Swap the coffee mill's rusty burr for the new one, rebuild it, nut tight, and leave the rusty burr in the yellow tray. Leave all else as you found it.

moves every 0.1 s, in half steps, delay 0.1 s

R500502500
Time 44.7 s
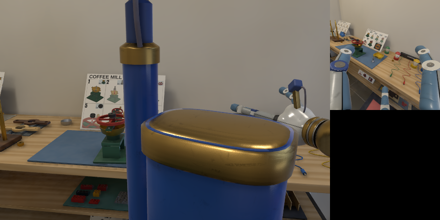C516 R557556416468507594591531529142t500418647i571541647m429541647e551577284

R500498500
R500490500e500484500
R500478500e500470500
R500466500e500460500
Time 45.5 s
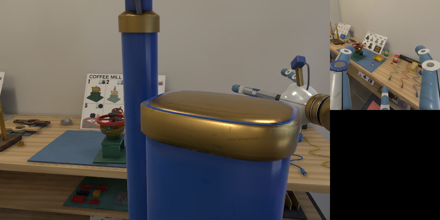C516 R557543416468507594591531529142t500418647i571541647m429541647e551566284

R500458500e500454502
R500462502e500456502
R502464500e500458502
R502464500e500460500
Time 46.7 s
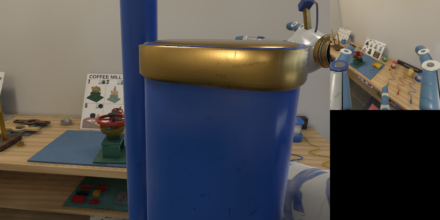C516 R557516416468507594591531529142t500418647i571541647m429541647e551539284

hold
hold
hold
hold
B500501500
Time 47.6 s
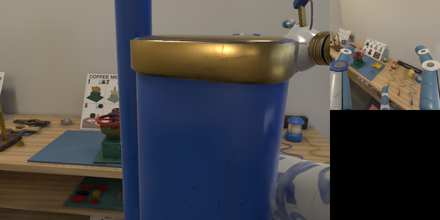C516 R554516418468507594591531529142t500418647i571541647m429541647e549537285

B499530500
B499535500
B499541500
B499545500
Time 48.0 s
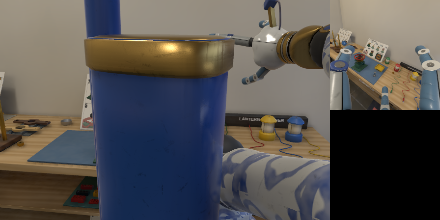C516 R540516425468507594591531529142t500418647i571541647m429541647e538537291

B499548500
B498549500
B498552501
B499553500
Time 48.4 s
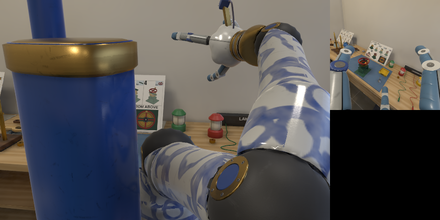C516 R519515431468506594591530529142t500418647i571541647m429541647e519539301

B500553500
B499552500
B498551500
B499549500
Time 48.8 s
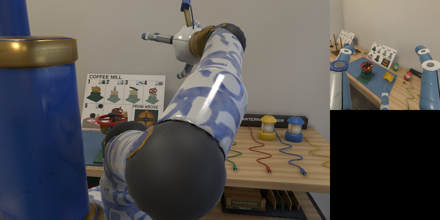C516 R501516445468507594591531529142t500418647i571541647m429541647e501537313

B499545500
B499540500
B499536500
B499531500
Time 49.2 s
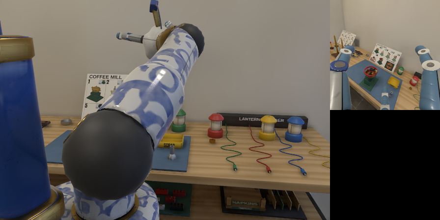C516 R484516454468507594591531529142t500418647i571541647m429541647e483537322

B499525500
B499519500
B500512500
B500505500
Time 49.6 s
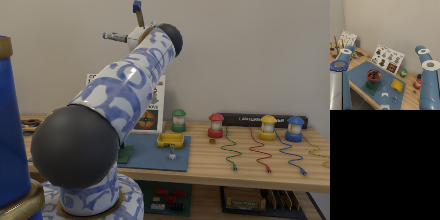C516 R475516459468507594591531529142t500418647i571541647m429541647e473537327

hold
hold
hold
hold
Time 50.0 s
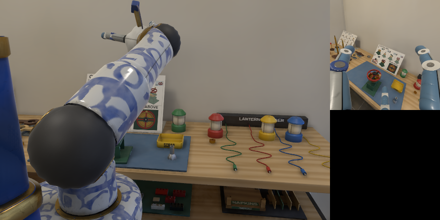C516 R475516459468507594591531529142t500418647i571541647m429541647e472537328

hold
R504504500e492506495
Re510520497
Re526532498
Rt500501500i499500500m501500500e530534500
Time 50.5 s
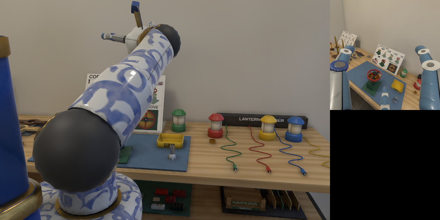C516 R475516459468507594591531529142t500418647i571541647m429541647e474539328

R502500504498500502500t500507500i494497500m506497500e520518502
R499500512496500502500t500512500i490494500m510494500e510494505
R494502522492502505500t500511500i491494500m509494500e497470508
R490504529487502507500t500509499i491495499m509495499
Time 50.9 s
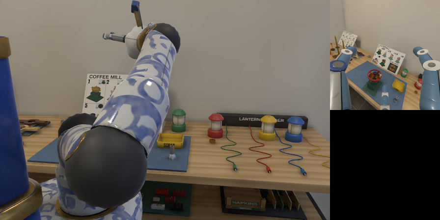C516 R474516460468508594590532528133t500425647i565538647m436537647e481543329

R485506537481502510500t500506500i491495500m509495500
R482506547475504514500t500505500i490495500m510495500
R475510554468506517500t500505500i490494500m510494500
R475516558464508521500t500507500i490494500m510494500
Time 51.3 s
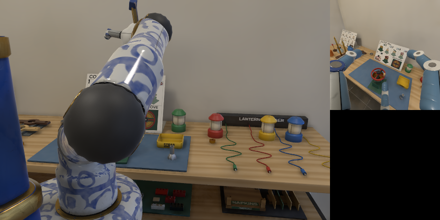C516 R470517468469520593588543521109t500435647i553531647m447531647e480529334

R475518558460510523500t500508500i490494500m510494500
R475520558456514524500t500508500i490494500m510494500
R475524558454518524500t500508500i490494500m510494500
R475528556454520522500t500508500i490494500m510494500e435416587
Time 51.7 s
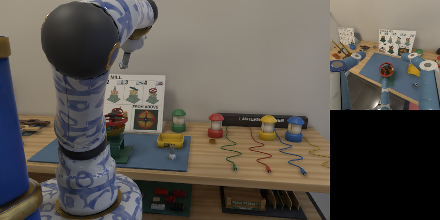C516 R464521480471543586580560497084t500444647i541524647m459524647e470505348

R477532554452524522500t500508500i489494500m511494500e436428591
R477534554450528520500t500511500i489494500m511494500e438438599
R477538554450532518500t500512500i495497500m505497500e445450602
R480540553451534516500t500512500i495497500m505497500e459460603
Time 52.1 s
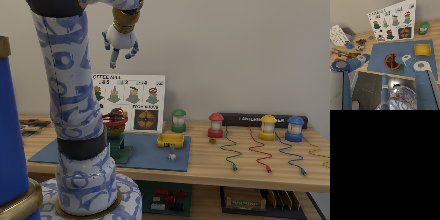C516 R459528492477568570565564460058t500455647i529517647m471517647e458488370

R480542549453536514500t500512500
R482544547455538512500t500505498i492495497m508495497
R482548545457538509500t500501500i499499500m501499500
R482552543459538505500t500504500
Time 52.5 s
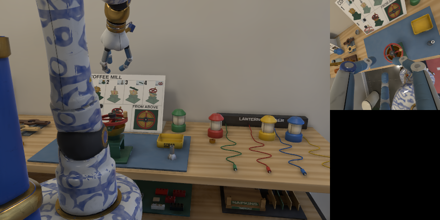C516 R454537502484587546542548423039t500469646i523513646m477513646e452481393

R485554539462538501500t500513496i486492494m514492494
R487554537464536499500t500500501i501501500m499501500
R492546527474528500500t500499501
R497534516484518499500e482506545
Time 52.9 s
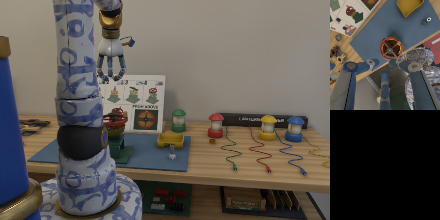C516 R450548509493597522517523404023t500477644i515509644m485509644e453481416

R497522508490510497500e466504527
R495520508492508497500e458506525
R499518510492508497500e460508523
R501518508492510497500e464508523
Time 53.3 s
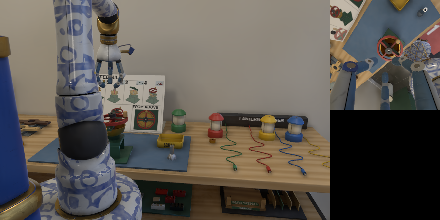C516 R448554512495599513507513401037t500473646i523513646m477513646e448482424

R499520510492510497500e464510523
R499532512490512497500e451516534
R499546514486516497500e434526547
R497548514488514497500e440526543
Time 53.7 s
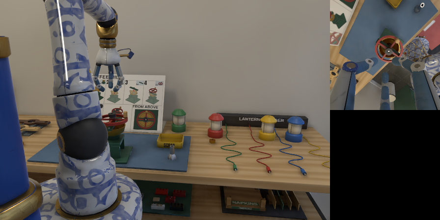C516 R448558513498600506498506400037t500473646i523513646m477513646e441484430

R499542508492508497500
R504532502
R504524502
hold
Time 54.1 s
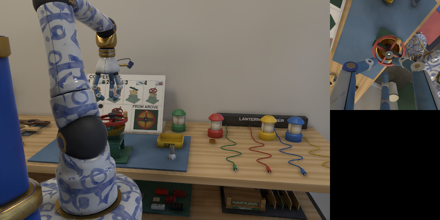C516 R447567515500600500491500400037t500473646i523513646m477513646e433488437

hold
R504504500
hold
hold
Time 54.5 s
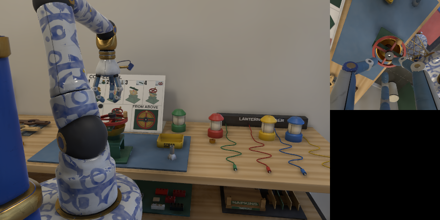C516 R447568515500600500491500400037t500473646i523513646m477513646e433488438

hold
hold
hold
R506504504
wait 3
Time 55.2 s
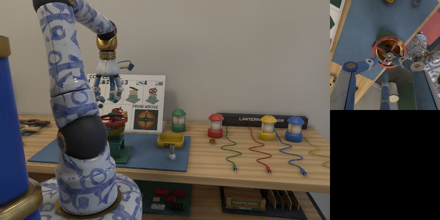C516 R447568515500600500491500400037t500473646i523513646m477513646e433489438

R506516497500502500500
R509530493
R511538489500502500500
R511544485498504500500
